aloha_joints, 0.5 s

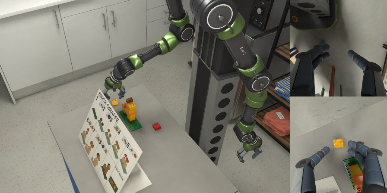R joints -9 -26 102 -27 -41 -155, 333 -242 864, -2 -20 -98, -100 9 0, 46, tips 0 -32 145, 12 31 146, -12 31 147. L joints -7 -41 43 0 -43 0, -239 262 684, -2 0 -100, -99 13 2, 46, tips 0 32 145, 12 -31 147, -12 -31 147. Torso joints 814. Base. Camera 551 972 1985, -23 -70 -68, -95 33 -2
[-0.127, -0.717, 0.744, -0.006, -0.744, -0.001, 0.37, 0.000, 0.032, 0.145, 0.012, -0.031, 0.147, -0.012, -0.031, 0.147, -0.156, -0.459, 1.783, -0.478, -0.724, -2.703, 0.36, 0.000, -0.032, 0.145, 0.012, 0.031, 0.146, -0.012, 0.031, 0.147, 0.814, 0.000, 0.000, 0.000]

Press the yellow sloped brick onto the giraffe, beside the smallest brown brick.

[-0.128, -0.717, 0.744, -0.006, -0.744, -0.001, 0.36, 0.000, 0.032, 0.145, 0.012, -0.031, 0.147, -0.012, -0.031, 0.147, -0.149, -0.456, 1.768, -0.464, -0.694, -2.738, 0.36, 0.000, -0.032, 0.145, 0.012, 0.031, 0.146, -0.012, 0.031, 0.147, 0.814, 0.000, 0.000, 0.000]
